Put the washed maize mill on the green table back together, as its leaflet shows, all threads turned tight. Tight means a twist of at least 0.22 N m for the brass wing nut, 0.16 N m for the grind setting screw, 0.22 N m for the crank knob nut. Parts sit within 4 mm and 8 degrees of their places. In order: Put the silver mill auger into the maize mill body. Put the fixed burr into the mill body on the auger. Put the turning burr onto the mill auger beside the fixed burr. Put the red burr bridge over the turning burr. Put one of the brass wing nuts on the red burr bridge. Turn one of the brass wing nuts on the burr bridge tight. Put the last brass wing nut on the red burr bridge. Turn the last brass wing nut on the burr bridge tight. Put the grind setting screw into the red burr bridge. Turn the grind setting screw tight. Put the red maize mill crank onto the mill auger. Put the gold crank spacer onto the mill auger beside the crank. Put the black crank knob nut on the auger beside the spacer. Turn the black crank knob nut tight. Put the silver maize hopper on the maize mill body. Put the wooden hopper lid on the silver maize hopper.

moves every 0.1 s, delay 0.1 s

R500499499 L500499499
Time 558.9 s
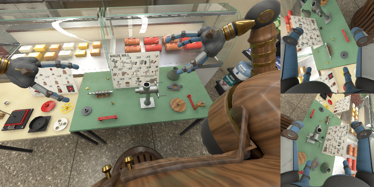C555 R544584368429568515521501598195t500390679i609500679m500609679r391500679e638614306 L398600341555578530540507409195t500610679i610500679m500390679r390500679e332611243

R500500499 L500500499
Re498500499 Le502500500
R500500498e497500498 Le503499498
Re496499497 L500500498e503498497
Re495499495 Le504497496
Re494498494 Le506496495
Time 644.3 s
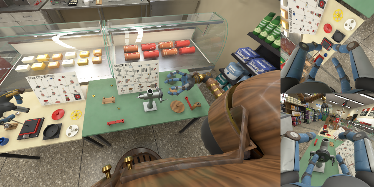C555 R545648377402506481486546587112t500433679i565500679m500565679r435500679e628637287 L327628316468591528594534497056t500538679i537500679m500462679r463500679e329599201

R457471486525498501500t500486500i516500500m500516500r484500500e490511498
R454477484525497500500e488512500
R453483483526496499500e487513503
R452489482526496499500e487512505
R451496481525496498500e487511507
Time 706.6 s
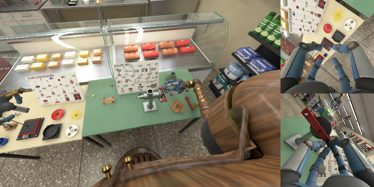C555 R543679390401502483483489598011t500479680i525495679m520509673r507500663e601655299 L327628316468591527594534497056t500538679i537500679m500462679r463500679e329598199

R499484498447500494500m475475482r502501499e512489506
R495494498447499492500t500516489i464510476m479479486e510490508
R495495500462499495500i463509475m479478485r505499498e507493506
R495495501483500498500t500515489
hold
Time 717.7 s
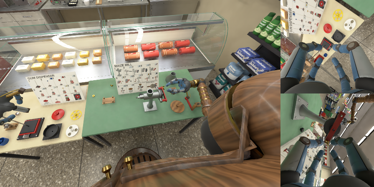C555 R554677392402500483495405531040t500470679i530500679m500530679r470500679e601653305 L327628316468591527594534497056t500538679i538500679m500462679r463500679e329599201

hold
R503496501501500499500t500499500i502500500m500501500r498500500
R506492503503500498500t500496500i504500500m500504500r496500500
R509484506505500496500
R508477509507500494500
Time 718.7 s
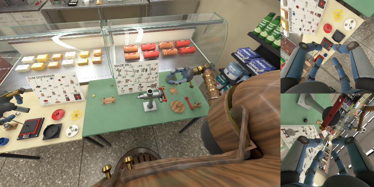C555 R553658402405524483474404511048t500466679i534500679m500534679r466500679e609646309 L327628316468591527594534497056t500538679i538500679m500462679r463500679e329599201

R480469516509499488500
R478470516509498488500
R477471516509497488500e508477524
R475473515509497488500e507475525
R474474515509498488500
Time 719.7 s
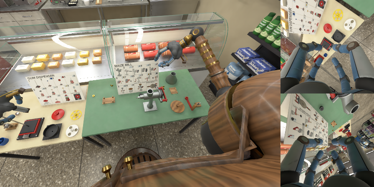C555 R528631419428569494433429477048t500466679i534500679m500534679r466500679e615622333 L327628316468591527594534497056t500538679i537500679m500462679r463500679e330599200

R493493502505502498500
R498496501
R500499500501500500500e501496502
hold
hold
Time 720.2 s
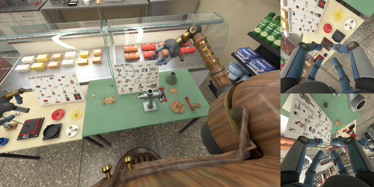C555 R525629421431572500430433474048t500466679i534500679m500534679r466500679e615620335 L327628316468591527594534497056t500538679i538500679m500462679r463500679e330599200

hold
hold
R501498499
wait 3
B503502503
B512507511
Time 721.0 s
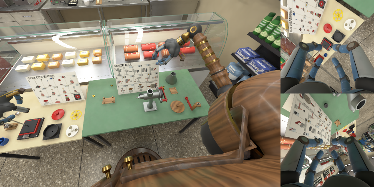C555 R525629421431572500430433474048t500466679i534500679m500534679r466500679e615620335 L327628316468591527594534497056t500538679i538500679m500462679r463500679e330599200

B523514521
B532520529
B537524535
B539526537
B536524534
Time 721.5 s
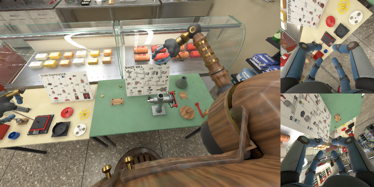C555 R524629421431572500431433474048t500466679i534500679m500534679r466500679e614620335 L326628317468591527594534497056t500538679i538500679m500462679r463500679e329599201

B528518527
B518511517
B507504507
hold
hold
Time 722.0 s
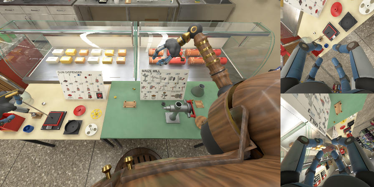C555 R526629420431573500430434474048t500466679i534500679m500534679r466500679e618620333 L328629315468591527594534497056t500538679i538500679m500462679r463500679e332599199

hold
hold
hold
hold
hold
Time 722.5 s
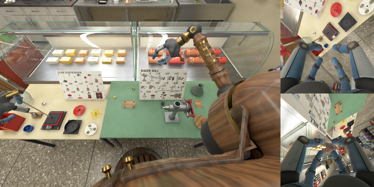C555 R525629421431572500430433474048t500466679i534500679m500534679r466500679e615620335 L327628316468591527594534497056t500538679i538500679m500462679r463500679e330599200

hold
hold
R497497501502500499500
R492495503503500497500
R484491505506501494500
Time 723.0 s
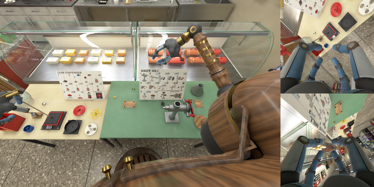C555 R524628421431572501430434473048t500466679i534500679m500534679r466500679e615619335 L327628316468591527594534497056t500538679i538500679m500462679r463500679e329599200

R477486508510501492500
R470483511512500489500
R463482513513498487500
R459483514513497486500e480466535
R456486513512496487500e476465535
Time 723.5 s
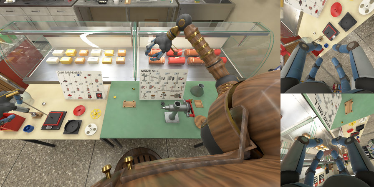C555 R510622428445582515420453462048t500466679i534500679m500534679r466500679e610609346 L327628316468591527594534497056t500538679i538500679m500462679r463500679e329599200

R454492512513494487500
R452499511513492487500
R452508508512490487500
R454518505512489487500
R459530501510487488500e466494517
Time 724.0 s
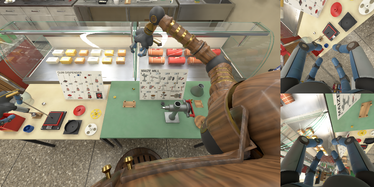C555 R485620435464589528419485443048t500466679i534500679m500534679r466500679e594594363 L327628316468591527594534497056t500538679i538500679m500462679r463500679e330599200

R465540498507486489500e469499513
R473547494503487489500e470506509
R480553491499487489500e470509507
R488557489496488489500e473510505
R494557489494489489500e474512503
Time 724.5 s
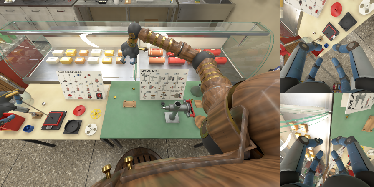C555 R467643433477593528436507424048t500466679i534500679m500534679r466500679e577594370 L327628316468591527594534497056t500538679i538500679m500462679r463500679e330599200

R498557488492489490500e475513502
R501557487492490491500e477515500
R505557488492491492500e479517498
R508556488492492493500e480517497
R511556488493493494500
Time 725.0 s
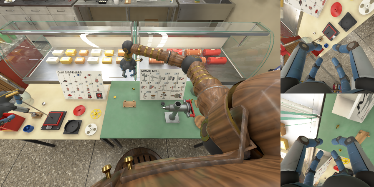C555 R466675427491599511454506411048t500466679i534500679m500534679r466500679e565601370 L327628316468591527594534497056t500538679i538500679m500462679r463500679e330599200

R514554489494493495500
R514548490496494496500
R513539493498496498500
R510526496499497499500e496508496
R507515497
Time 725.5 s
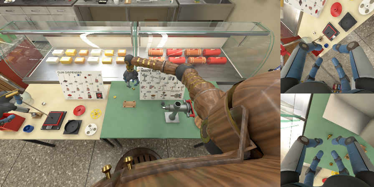C555 R473704421499600500465500406048t500466679i534500679m500534679r466500679e560612366 L327628316468591527594534497056t500538679i538500679m500462679r463500679e330599200

R503505499
R502501499
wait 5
R502499500
hold
hold
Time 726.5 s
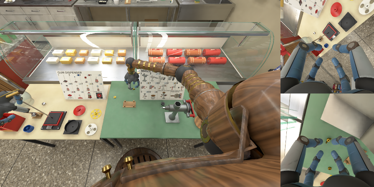C555 R474708421500600500466500406048t500466679i534500679m500534679r466500679e560613366 L327629316468591527594534497056t500538679i538500679m500462679r463500679e330599200

hold
R504505503500499500500
R507511506
R507514503
R506514499
R503513498
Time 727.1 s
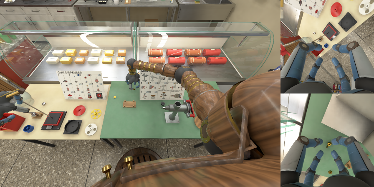C555 R476713423500600499467499406048t500466679i534500679m500534679r466500679e559615365 L327629316468591527594534497056t500538679i538500679m500462679r463500679e330599200

R502511499
R501509499
R500507499t500502500i498500500m500497500r503500500
R500505498t500505500i496500500m500495500r505500500
R501503496i496500500m500495500r505500500
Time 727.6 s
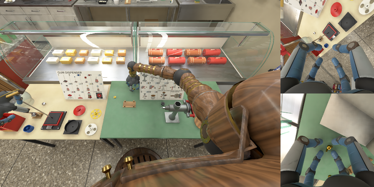C555 R477719422500600499467499406045t500467679i533500679m500532679r468500679e558618364 L327629316468591527594534497056t500538679i538500679m500462679r463500679e330599200

R501501495t500505500i495500500m500495500r506500500
R500499496t500504500i495500500m500495500r506500500
R500499496t500504500i495500500m500495500r506500500
R500499497t500505500i495500500m500494500r506500500
Rt500505500i495500500m500494499r506500499
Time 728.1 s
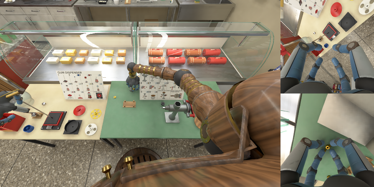C555 R476720420500600500467500406030t500475679i526500679m500525679r476500679e559619363 L327629316468591527594534497056t500538679i538500679m500462679r463500679e330599200

Rt500505500i499500500m500494500r501500499
Rt500505500i500500499m500495500
Rt500505500m500495500
Rt500505500m500494499
Rt500505500m500494500
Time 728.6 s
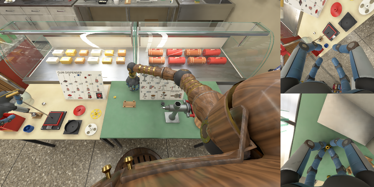C555 R476720420500600500467500406014t500483679i526500679m500517679r476500679e559619363 L327629316468591527594534497056t500538679i538500679m500462679r463500679e330599200

Rt500505500m500499500
Rt500502498i495500498m500495497r505500498
Rt500505496i489500495m500489493r511500495
Rt500509494i484500492m500483490r516500492
R501498499
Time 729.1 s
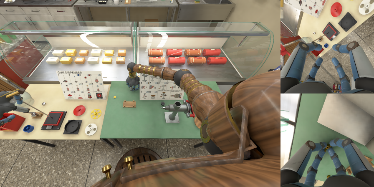C555 R476720420500600500467500406010t500485678i525500678m500515679r478500678e559619363 L327629316468591527594534497056t500538679i538500679m500462679r463500679e330599200

R500494499t500509495r513500493
R498488501501500500500
R490481506503500502500e497490506
R481474511505500504500
R472467515508499505500
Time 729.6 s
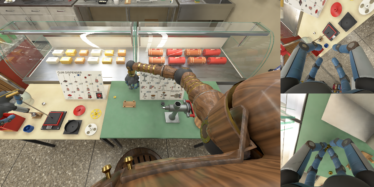C555 R472713422498600503467502406009t500486678i525500678m500514679r479500678e559616364 L327628316468591527594534497056t500538679i538500679m500462679r463500679e330599200

R467464519510500507500
R465463519511500508500
R465462519512500509500
R465461517512499510500e492488507
R465460517511499510500
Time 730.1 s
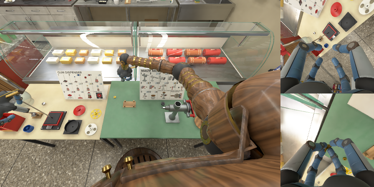C555 R453693434484596522467516407009t500486678i524500678m500514679r479500678e555610368 L327628316468591527594534497056t500538679i538500679m500462679r463500679e330599200

R466458515510499510500
R467457511508499509500m502485491r513501493
R469454504505498509500
R474453495501497508500e495486505
R488458479496496507500e506488504
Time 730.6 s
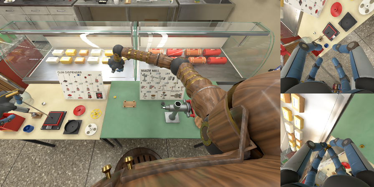C555 R433669439468589534466522409009t500486678i525500678m500514678r479500678e551603371 L327628316468591527594534497056t500538679i538500679m500462679r463500679e330599200

R502465465493494507500e521496500
R517478456491494507500e532506495
R525489452489493506500
R529497451488493506500
R531502452488493506500
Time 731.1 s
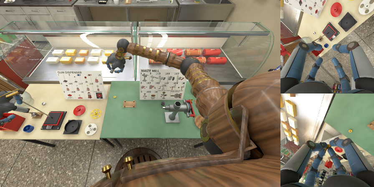C555 R438655418455587517474505404009t500486678i525499678m500514678r479500678e565603370 L327628316468591527594534497056t500538679i538500679m500462679r463500679e330599200

R531506453488492506500e536522480
R530508455488492506500e533521479
R527508461489493506500
R523507468490494505500i485502493m501486492r512500494
R517505477492495504500
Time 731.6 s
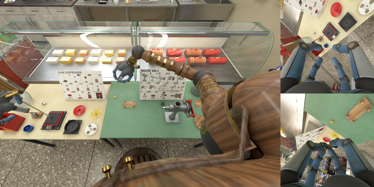C555 R452658394444583495487484402009t500486678i525499678m500514678r479500678e585615358 L327628316468591527594534497056t500538679i538500679m500462679r463500679e330599200

R510504486495497502500
R505502493
R502501497499499500500
R502500499
hold
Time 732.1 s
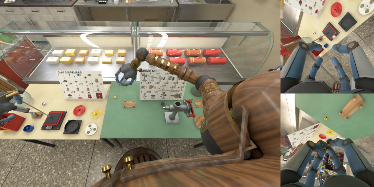C555 R455659389442581488491478403009t500486678i525500679m500514678r479500678e589620353 L327628316468591527594534497056t500538679i538500679m500462679r463500679e330599200

hold
hold
B500498499
B499490495
B497480488
B494469482
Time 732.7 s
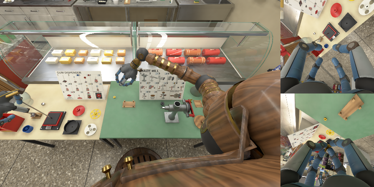C555 R456659389442581488491478403009t500486678i525500679m500514678r479500678e591620354 L327629316468591527594534497056t500538679i538500679m500462679r463500679e332599201

B492460477
B491451473
B490445468
B489440465
B488438463
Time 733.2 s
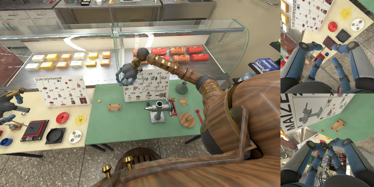C555 R457659389442581487491478403009t500486678i525500679m500514678r479500678e590620353 L328628316468591527594534497056t500538679i538500679m500462679r462500679e330598200

B488436463
B488436463
B488438464
B489442465
B490448469
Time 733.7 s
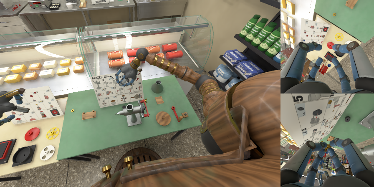C555 R456659389442580487491478403009t500486678i525500679m500514678r479500678e589620353 L327628316468591527594534497056t500538679i538500679m500462679r462500679e330599200

B491455474
Rt501508495i484500492m502486492r512501494 B493463478
B496473483
B498483490
hold
